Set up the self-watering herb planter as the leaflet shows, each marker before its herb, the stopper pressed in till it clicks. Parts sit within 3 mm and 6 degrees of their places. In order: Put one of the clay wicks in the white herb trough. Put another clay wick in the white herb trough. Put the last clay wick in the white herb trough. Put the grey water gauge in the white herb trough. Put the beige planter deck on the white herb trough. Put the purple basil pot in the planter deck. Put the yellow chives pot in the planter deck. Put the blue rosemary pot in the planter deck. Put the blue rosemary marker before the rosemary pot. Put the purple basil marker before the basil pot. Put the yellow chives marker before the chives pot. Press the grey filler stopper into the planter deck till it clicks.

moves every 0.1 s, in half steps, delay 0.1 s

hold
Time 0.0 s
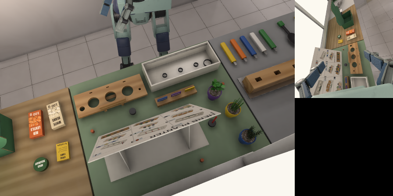C566 R462630374455570445452533581138e469563495

E502502
E506505
E508506
hold
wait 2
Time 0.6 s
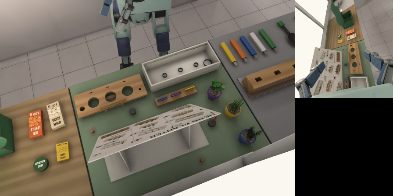C566 R462630374455570445452533581138e469563495

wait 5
R502504499501502497500
R508512498499504494500
R513522495499504489500
R519530494500508484500e513498486
R525540491501512477500e518496478
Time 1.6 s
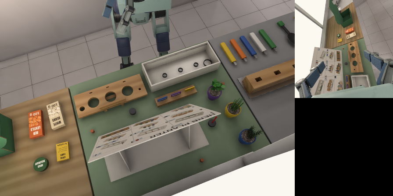C566 R464634373457572446457536582138e471563493

R531548485499514473500e517496474
R535554485498516469500e514496469
R539560483499522462500e514498464
R542564481498526455500e511498459
R543568478496532452500e508498454
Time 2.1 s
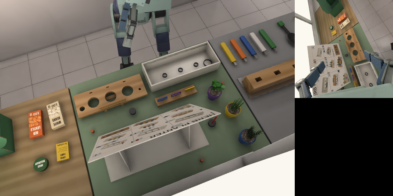C566 R473648369472583451484546587138e475562483

R544566473496536449500e504500450
R544566468498542444500
R539560464496548440500
R535556460494554437500
R528550452495560434500e473508440
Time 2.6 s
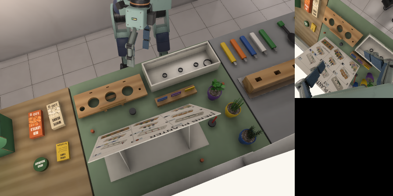C566 R485666361498589455543541580138e474563468

R515540445496566433500e458512441
R503532436494580425500e446516441
R490520430493584423500e441518448
R477506428494590421500e434520457
R459494424496594420500
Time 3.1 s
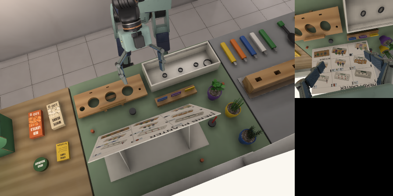C566 R487674345520581445596494526138e461567453

R442486427496594420500
R429482435497594421500
R412484446500594422500
R404490456502594423500
R398496470502590427500e428528502
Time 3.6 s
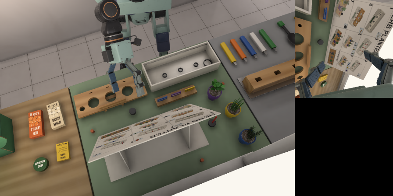C566 R465670326515565426542428445138e444573448

R397502485503586429500e423532509
R393506498505584428500e424532516
R402510510505580433500e431530521
R414512519507574436500e438530524
R424514525508570438500e446528526
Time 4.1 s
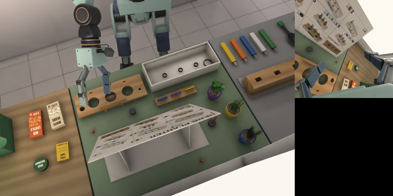C566 R439672325499566425447436444138e425581453

R433516529509564442500e453526527
R448514530507556448500e459522525
R458512531507550452500e464520525
R467510528507542459500e472518523
R475508525506536462500e475516521
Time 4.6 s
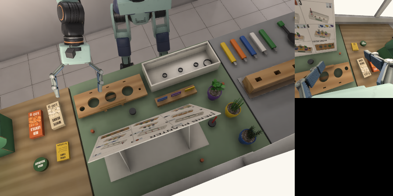C566 R425675332496573432406474477138e414587460

R482504522506530469500e479514519
R487502517505524476500
R491504512504516482500
R495502507501510490500
R498500504500504496500
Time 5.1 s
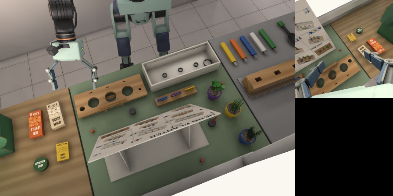C566 R421676337500577436400499500138e410590463

hold
hold
hold
hold
E510510
E535534
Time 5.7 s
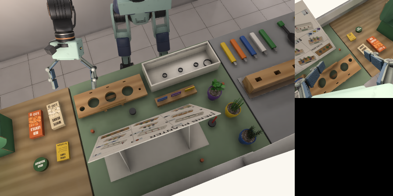C566 R421676337500576435400500500138e410590464

E568565
E596591
E606602
E598594
E571568
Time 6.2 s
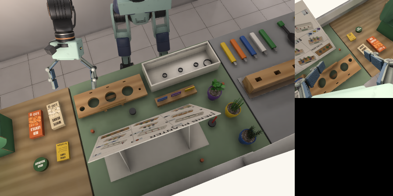C566 R421676337500576435400500500138e410590464

hold
hold
hold
hold
hold
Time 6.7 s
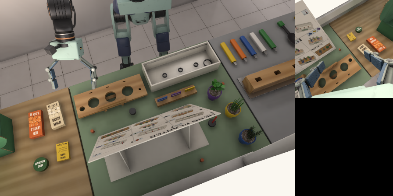C566 R421676337500576435400500500138e410590464

hold
R502504498500500500460
R506516480500502500460
R511530461498506500460
R519548441494510502460
R522558432490512503460e556492404
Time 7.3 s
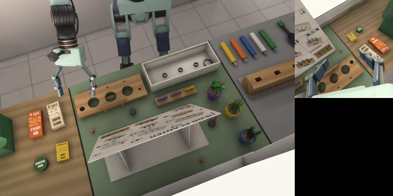C566 R424684328496575434400500505093e414590453

R522564431490512503460e548508406
R517566439492510501460e517534419
R511554457494508502460
R504544472494506502470
R501522486
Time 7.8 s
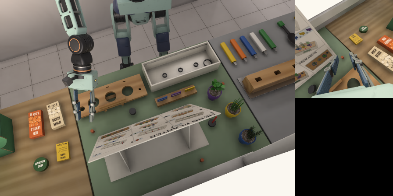C566 R428699316491571430401500512027e417598435

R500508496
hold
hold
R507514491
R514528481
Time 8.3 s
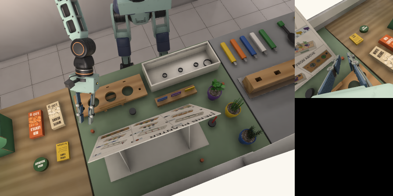C566 R429701314491571430401500512027e416601434

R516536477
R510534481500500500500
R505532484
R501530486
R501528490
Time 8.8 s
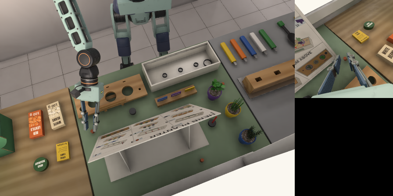C566 R431710310491571430401500512027e415609427

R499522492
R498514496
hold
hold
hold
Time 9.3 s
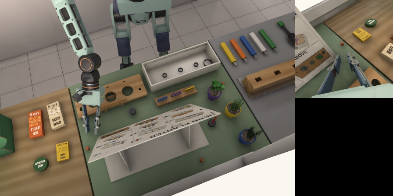C566 R430713309491571430401500512027e414612426

R500484506
R499466510502498500500
R492448505504492500500
R485444491506488498500e529452512
R480452472506486498500e497494508
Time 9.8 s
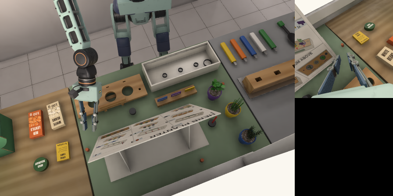C566 R428701308495573431400500506027e418603429

R483470463506484498500e461544505
R483482459506484498500e448570500
R490494451506482500500e461580485
R499508442506480500500
R508524452504484500500
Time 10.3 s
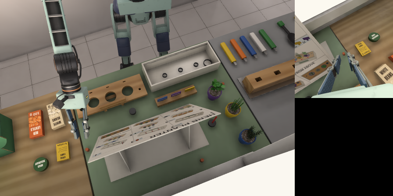C566 R425699296505576436400500493027e409621425

R511528469502490500500
R509518485
hold
hold
hold
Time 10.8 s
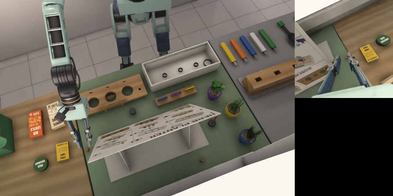C566 R427703292507577437401500488027e410627421

R496516494
R493530487500498500500
R495536486
R499530488
R503528490
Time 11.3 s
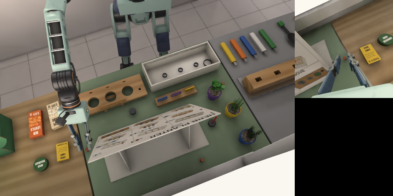C566 R426710289508577437401500487027e411633418

R501526492
R500516494
hold
hold
hold
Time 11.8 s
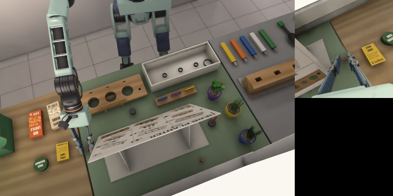C566 R426713288508577437401500488027e412635417

R500500500500500500480
hold
hold
hold
hold
hold
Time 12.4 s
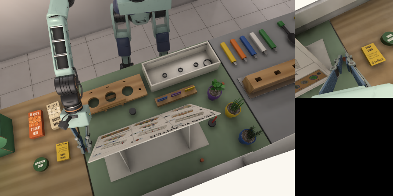C566 R426713288508577437401500488012e412635417

hold
hold
R498478500
R498454504
R494436526500504500500
R496432548500506500500
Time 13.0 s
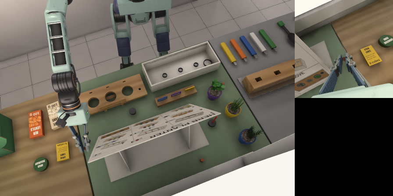C566 R425705290507577436401500489012e411629420

R515432565500508500500
R540442575500508500500
R560454579500510500500
R568464576502512500500
R576470576502512500500
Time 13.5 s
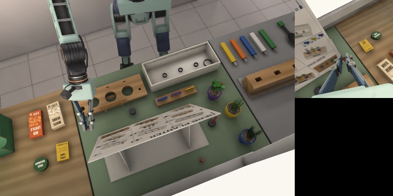C566 R436690310502576435400500497012e416601433

R580476575502514500500
R581482571502514500500e576422524
R585484571502514500500e572436524
R585488571500514500500e566448523
R585492571500514500500
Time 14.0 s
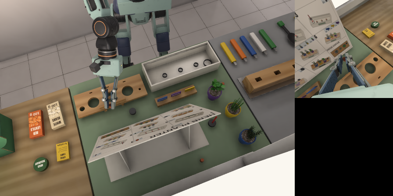C566 R461685332493576435401500511012e437580441

R587498571500514500500
R585504571502514500500
R585508571500514500500
R583512571500514500500
R583518571500514500500e535498483
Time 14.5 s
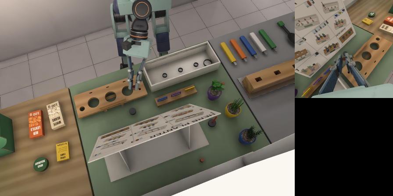C566 R481687350485576437403500523012e452573444

R582526573502514500500
R579530570502512500500
R576534572500510500500
R573536568500508500500
R565540561500508500500
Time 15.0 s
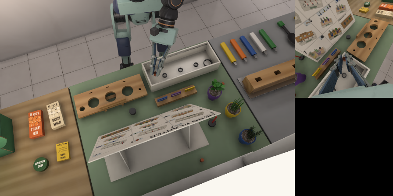C566 R504696372478576439406500534012e463576433

R543540542
R524538524
R511524509502500498500
Re497510488
hold
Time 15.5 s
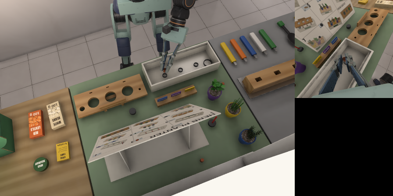C566 R509702377477577440407500536012e468582424

hold
R500500500
R500504500
R500510500
R500512500
R500512502
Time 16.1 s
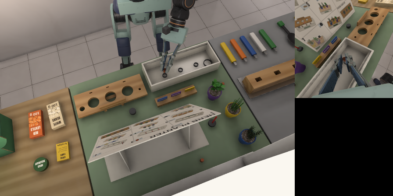C566 R509704376477577440407500536012e468583422

R500510502
R500510500
R500512500
R500512500
R502512502
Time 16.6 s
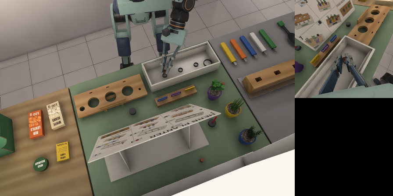C566 R509707377477577440407500536012e469585420

R502510502
R500510500
R500510500
R500512500
R500512500
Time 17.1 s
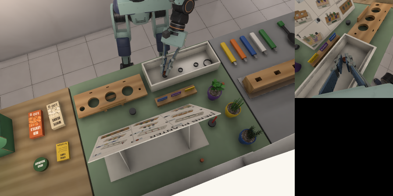C566 R509710377477577440407500536012e470588417

R500510500
R500508500
R500506500
R500504500
hold
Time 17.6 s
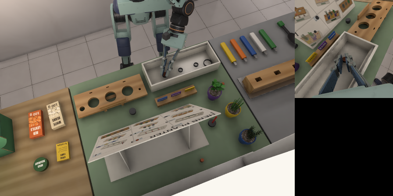C566 R509712377477577440407500536012e471589415

hold
R500500500500500500514
hold
hold
hold
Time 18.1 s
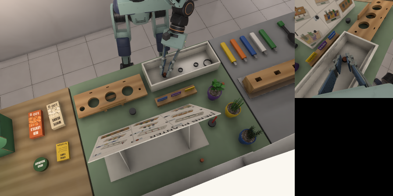C566 R509712377477577440407500536026e471589415

hold
R502488504
R503466510
R515446517500494500500e492458548
R531432519500486500500e489448563
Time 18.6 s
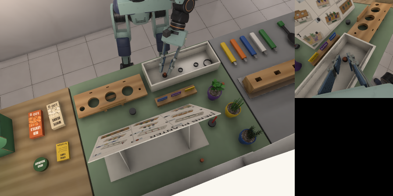C566 R510706379478577440406500534026e470584421

R551430512500476500500e493448568
R572436506500466500500e497458560
R582450499500462500500e501474538
R587460493500462500500e500488520
R587474489502462500500e500500502
